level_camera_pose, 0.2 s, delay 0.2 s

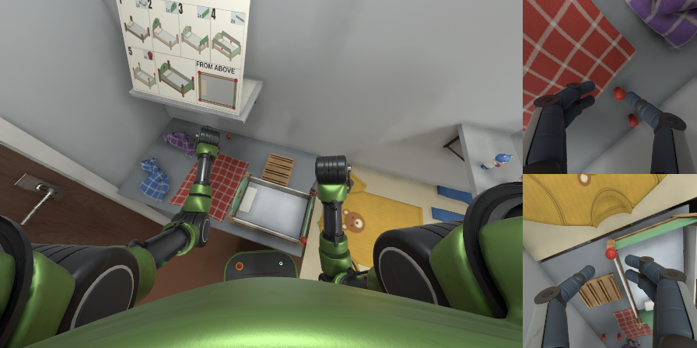R 223 655 302, 0 100 0, -56 0 -83, 42, tips 0 -30 146, 12 29 147, -12 29 147. L -246 782 571, -8 98 19, -35 -20 91, 42, tips 0 30 145, 12 -29 147, -12 -29 147. Base. Camera 844, 0 88 47, 100 0 0
R556664326500600500444500417042t500500500i500500500m500500500 L439695393492598519465480591042t500500500i500500500m500500500 B500500500

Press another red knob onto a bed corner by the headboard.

R556664325500600500444500417042 L440697402492598520465479591042
